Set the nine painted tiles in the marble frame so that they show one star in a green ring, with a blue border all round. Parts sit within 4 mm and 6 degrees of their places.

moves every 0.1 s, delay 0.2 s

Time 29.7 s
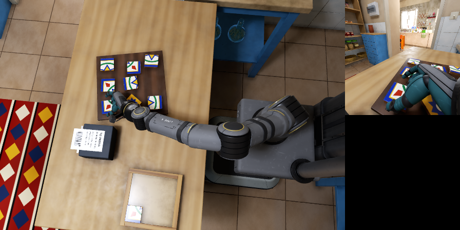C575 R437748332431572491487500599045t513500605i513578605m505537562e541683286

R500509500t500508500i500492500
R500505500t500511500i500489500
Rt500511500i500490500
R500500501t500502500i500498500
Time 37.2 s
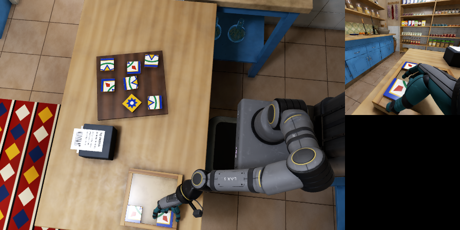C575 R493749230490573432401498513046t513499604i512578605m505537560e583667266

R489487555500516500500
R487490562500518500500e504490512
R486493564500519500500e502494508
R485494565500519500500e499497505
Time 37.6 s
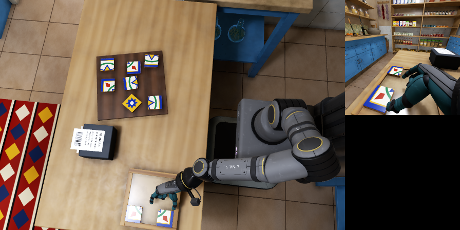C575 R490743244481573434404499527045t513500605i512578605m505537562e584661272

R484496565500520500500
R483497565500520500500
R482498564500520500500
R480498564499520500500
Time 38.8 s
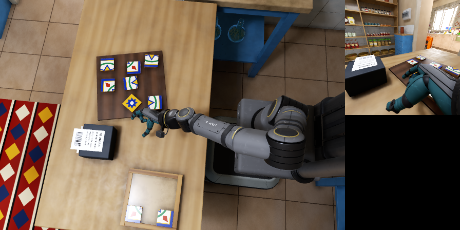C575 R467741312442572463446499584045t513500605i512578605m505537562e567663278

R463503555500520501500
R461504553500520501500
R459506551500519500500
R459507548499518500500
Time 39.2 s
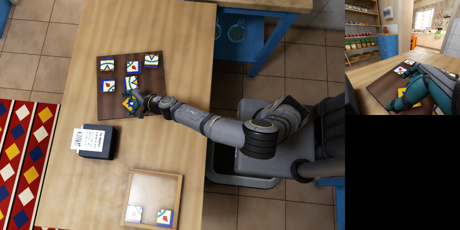C575 R454742333434572479469500595045t513500605i512578605m505537562e554668284

R462508542499516500500
R468509534500514501500
R477509522500510501500
R485509513
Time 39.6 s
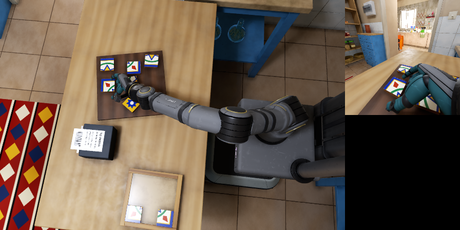C575 R440745350431572493490501600045t513500605i512578605m505537562e541676296

R492506506500502500500
hold
hold
hold
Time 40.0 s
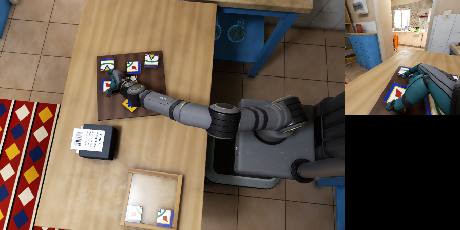C575 R434748355431572498497500600045t513500605i512578605m505537562e535684300

hold
hold
R500500500
R501500499
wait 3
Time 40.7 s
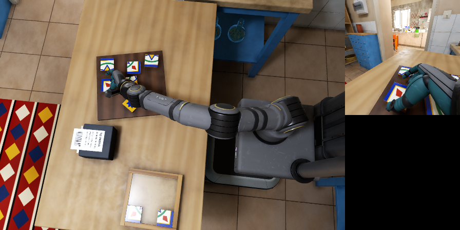C575 R434748355431572498497500600045t513500605i512578605m505537562e535684300

R500505501
R500510501
R500513501
R500512501t500502500i500498500
R500509501t500508500i500492500
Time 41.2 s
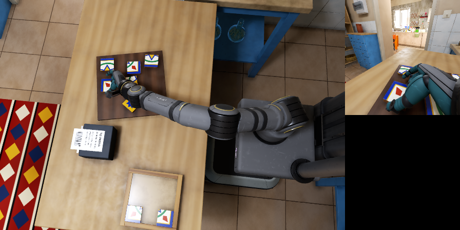C575 R435749355431572498497500600045t513500605i512578605m505537562e535685300

R500505501t500511500i500489500
Rt500511500i500490500
Rt500502500i500498500
Rt500505500i501494500m500500498
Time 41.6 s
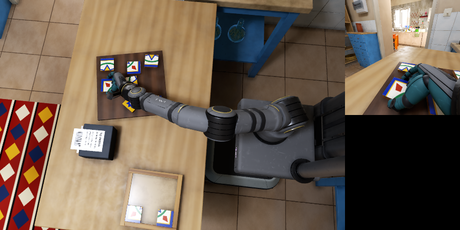C575 R434753355431572498497500600036t513506605i512572605m505537562e534688299

Rt500509500i501491500m500500497
hold
Rt500511499i501489499m500500497
hold
R500499500m500500497
R501493500
R503486498
R513479491500501500500m500500498e512479491
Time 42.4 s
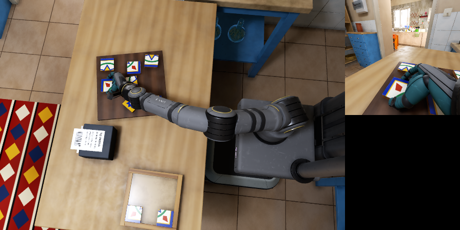C575 R435753355431572498497500600034t513507604i513570605m505537557e534688299

R525476482e521472479
R537479471500502500500e529471466
R543483464500502500500t501511499m500500498e534475459
R543488457500503500500e537480457
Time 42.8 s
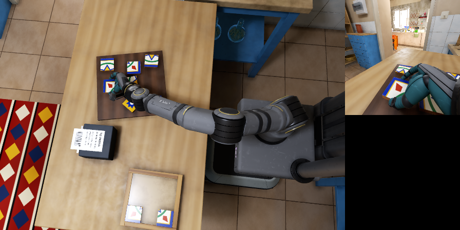C575 R440746351431572498498500600034t512507604i513570605m505537555e537681296

R540491453500503500500
R536493448500503500500
R532495446500503500500
R527496443500503500500
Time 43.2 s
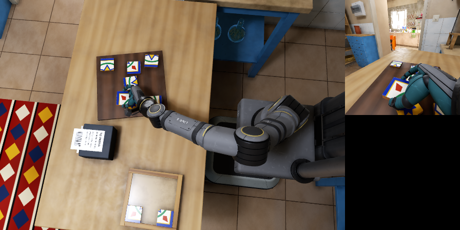C575 R455742335430572501501500600034t512507604i513570605m505537553e550674281

R522497441500503500500
R517498439500503500500
R514499438500503499500e523501486
R511500438
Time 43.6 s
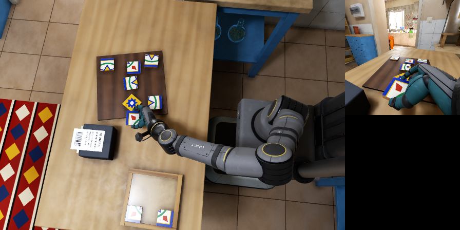C575 R465740315430572503504500600034t512507604i513570605m505537553e564672270

R508501437500502500500t502511500m500501499
R505502437499503500500
R504503437499503500500
R503505439
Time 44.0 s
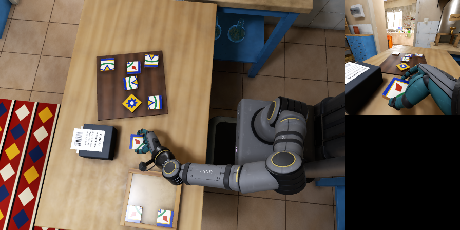C575 R468740295431572505507500600034t513507604i513570605m505537553e571673265

R502507442500502500500
R501509449
R501510459500502500500
R501510472
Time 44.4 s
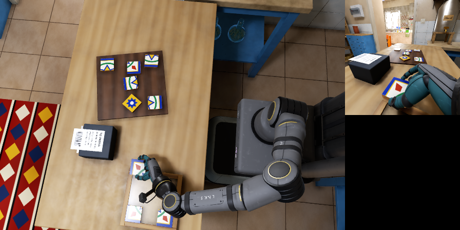C575 R470743270431572507511500599034t514507605i513570605m505538552e571680260

R500509483
hold
R500503498
hold
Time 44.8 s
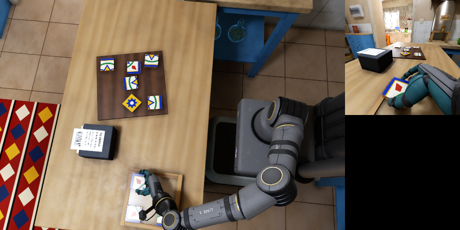C575 R470746260431572509512500599034t514507605i513570605m505538552e569687257

R500500501
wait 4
R499499502
hold
hold
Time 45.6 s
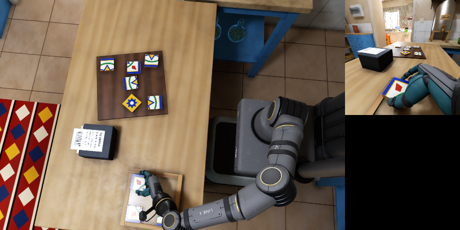C575 R470747259431572508512500599034t514507605i513570605m505538552e569687257

R500499501
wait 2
R500500501
R500502501500500499500
R500504502
R500506502
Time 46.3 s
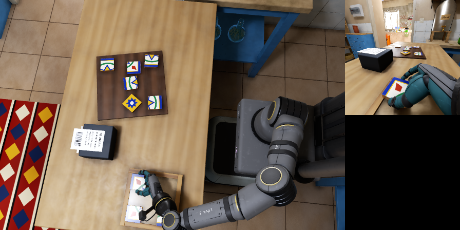C575 R470747260431572508512500599034t514507605i513570605m505538552e569687257

R500506501
R500506501
R500506501
R499504503
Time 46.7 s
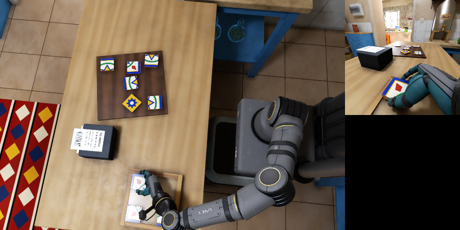C575 R470749260431572508512500599034t514507605i513570605m505538552e568688257

R497502504
R497500504
hold
hold
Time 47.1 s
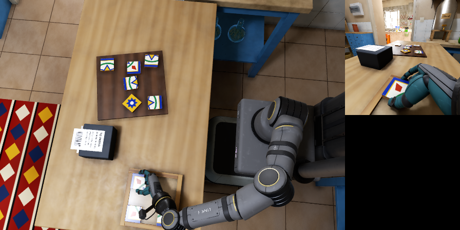C575 R469750260431572508512500599034t513507605i513569605m505538552e568689256

R499499502500500499500t500509500i500492500
R499499502500500498500t500504500i500497500
Rt500499500i500501500
hold
Rt501499500i501502500
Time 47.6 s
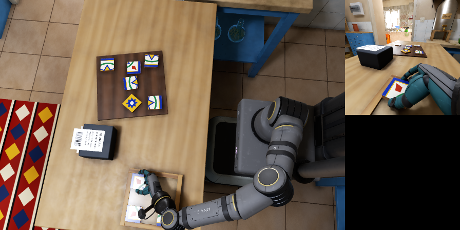C575 R469750261432573508512500599035t513506605i512569605m505538552e568689257

Rt501499500i501503500
Rt501496500i500507500m500500501
Rt500496500m500499505
Rm500498506
